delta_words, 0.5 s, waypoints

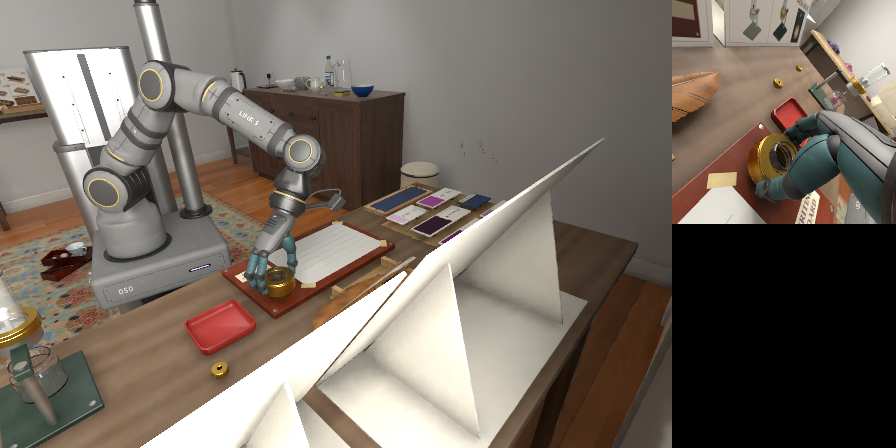R -119 366 522, 1 100 0, -66 1 -75, 52, tips 13 7 105, 18 72 105, 4 71 105. Base. Camera 1144, -2 45 89, 100 5 0

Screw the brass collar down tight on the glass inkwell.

R right 2 cw 47 tipleft 1 close 15t503526496i499482498m500491499 B500500500
